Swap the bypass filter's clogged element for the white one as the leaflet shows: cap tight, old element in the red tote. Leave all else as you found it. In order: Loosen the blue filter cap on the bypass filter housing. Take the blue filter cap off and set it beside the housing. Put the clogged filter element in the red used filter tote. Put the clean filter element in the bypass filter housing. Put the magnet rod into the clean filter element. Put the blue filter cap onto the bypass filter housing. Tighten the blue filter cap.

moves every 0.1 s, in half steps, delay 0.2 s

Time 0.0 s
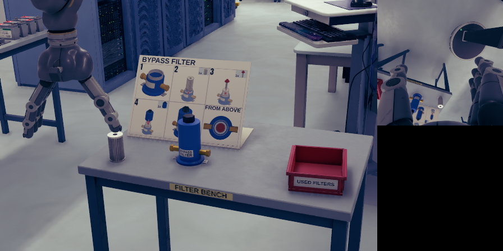C522 R431612530500600500400500507152t500408676i530590678m500590678r470590678e346502558

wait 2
R501500503
B500500499
R500500500 B500500498
B500500497
R499500502 B500500497
R499500504500498500500 B500500496
R501498506 B500500496
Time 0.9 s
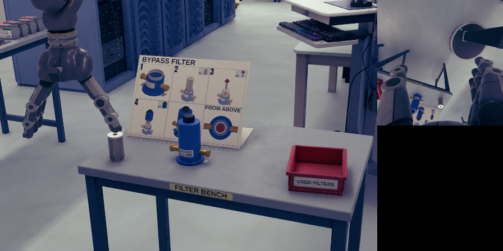C522 R431612530500600500400500508152t500408676i530590678m500590678r470590678e346502558

R501498506 B500500496
R501500506500498500500 B500500495
R500500507 B500500494
R499500509500498500500 B500500494
R501500510500498500500 B500500494
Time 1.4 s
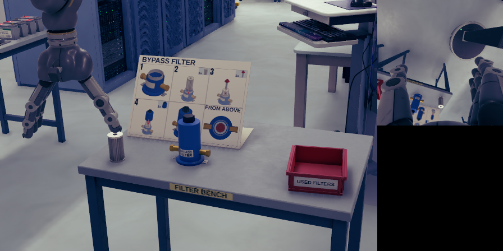C522 R431612529500600500400500508152t500408676i530590678m500590678r470590678e346502558

R501500510500498500500 B500500493
R501500510500498500500 B500500492
R502500511500496500500 B500500492
R501500513 B500500492
R501500513500498500500 B500500491
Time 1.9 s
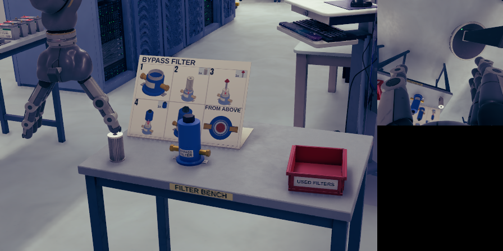C522 R431612529500600500400500508152t500408676i530590678m500590678r470590678e346502558

R501500513500496500500 B500500490
R501500513500496500500 B500500490
R502500516500496500500 B500500490
R501500517500496500500 B500500489
R501500517500496500500 B500500488
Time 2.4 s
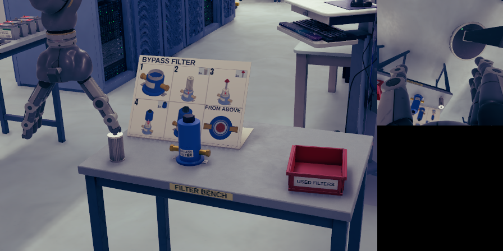C522 R431612528500600500400500509152t500408676i530590678m500590678r470590678e346502557

R502500516500496500500 B500500488
R502500518500496500500 B500500488
R501500520500496500500 B500500487
R500500522500494500500 B500500486
R503500521500494500500 B500500486
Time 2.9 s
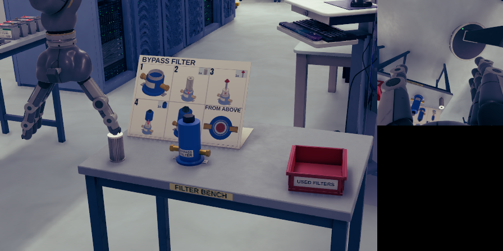C522 R431612528500600500400500509152t500408676i530590678m500590678r470590678e346501557

R503498521500496500500 B500500486
R502498523502494501500 B500500485
R503500524502494501500 B500500485
R503500524500494500500 B500500484
R503500524500494500500 B500500484
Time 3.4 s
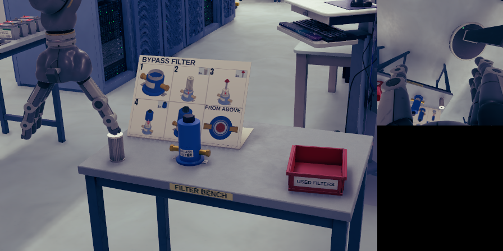C522 R431612528500600500400500509152t500408676i530590678m500590678r470590678e346501556

R501500524501494498500 B500500484
R502500526501494498500 B500500483
R503500528500494500500 B500500482
R503500528500494500500 B500500482
R503500528500492500500 B500500482
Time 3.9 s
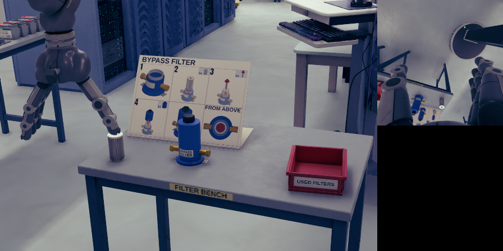C522 R431612527500600500400500510152t500408676i530590678m500590678r470590678e346501555

R503500528500492500500 B500500482
R503500528500492500500 B500500482
R503500528500492500500 B500500481
R503500531500494500500 B500500480
R503500531500494500500 B500500480
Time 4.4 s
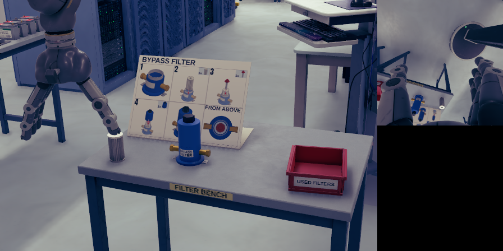C522 R431612527500600500400500509152t500408676i530590678m500590678r470590678e346501554

R503498531500492500500 B500500480
R503498531500492500500 B500500480
R502500533502492501500 B500500479
R502502533502492501500 B500500479
R505500532500492500500 B500500479
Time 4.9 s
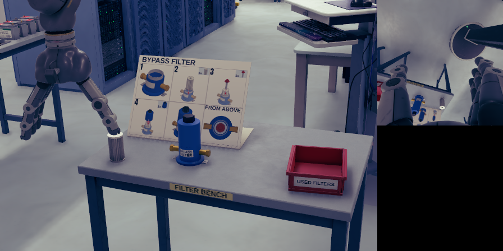C522 R431611527500600500401500510152t500408676i530590678m500590678r470590678e346500553

R504500534500492500500 B500500478
R503500535500492500500 B500500478
R503500535500490500500 B500500478
R503500535500490500500 B500500478
R504500534500492500500 B500500477
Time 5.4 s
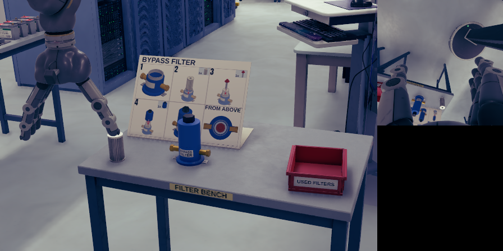C522 R431612526500600500401500511152t500408676i530590678m500590678r470590678e346500552

R506500535500492500500 B500500477
R504500537501490498500 B500500477
R503498538501490498500 B500500477
R503498538500492500500 B500500476
R504500537502492501500 B500500476
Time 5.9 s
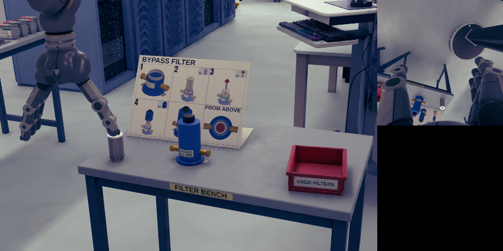C522 R431612526500600500401500510152t500408676i530590678m500590678r470590678e345500551

R504502537502490501500 B500500476
R503500538500490500500 B500500476
R502500540500490500500 B500500476
R503500538500490500500 B500500476
R506500538500490500500 B500500475
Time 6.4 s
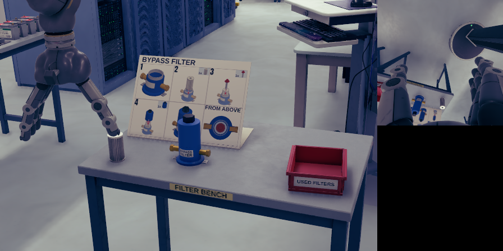C522 R431612526500600500401500511152t500408676i530590678m500590678r470590678e345499550

R505500539500490500500 B500500475
R504500541500490500500 B500500475
R504498541500490500500 B500500476
R505498539502490501500 B500500475
R505500539502492501500 B500500475
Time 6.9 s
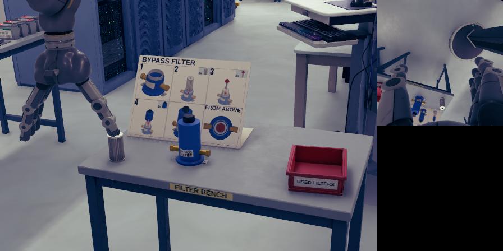C522 R431612526500600499401500511152t500408676i530590678m500590678r470590678e345499549

R505500539501492498500 B500500475
R504500541501490498500 B500500475
R504500541500490500500 B500500475
R505500539500490500500 B500500475
R504500541500490500500 B500500475
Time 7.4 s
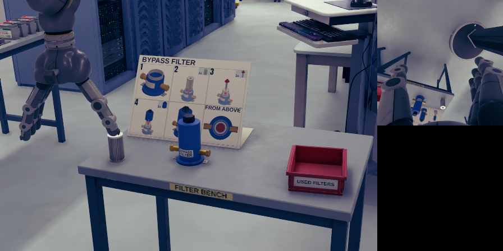C522 R431612526500600500401500511152t500408676i530590678m500590678r470590678e345499547

R502500540500490500500 B500500475
R504500541500490500500 B500500475
R505500539502490501500 B500500475
R505500539502490501500 B500500475
R505500539500490500500 B500500475
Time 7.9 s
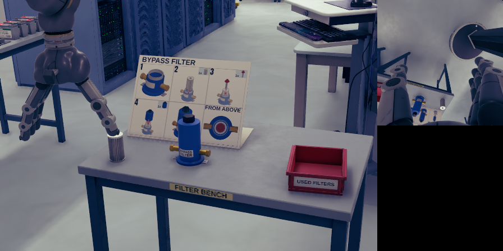C522 R431612526500600499401500511152t500408676i530590678m500590678r470590678e344499547

R504500541500490500500 B500500475
R504500541500490500500 B500500475
R505500539500490500500 B500500475
R505498539501490498500 B500500475
R504498541501490498500 B500500475
